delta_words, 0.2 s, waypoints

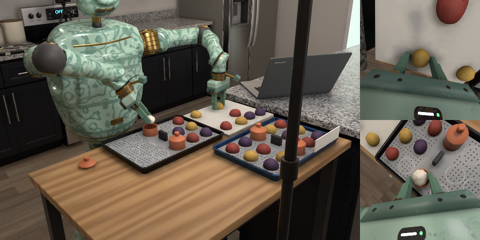R -138 514 1252, 56 83 2, 4 0 -100, 40. L 154 569 1510, 1 100 0, -65 0 -76, 52. Base. Camera 596, -1 39 92, 100 3 0

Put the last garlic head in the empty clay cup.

R right 1 down 10 near 1 tipaway 0 close 4 L right 0 tipaway 0 B500500500
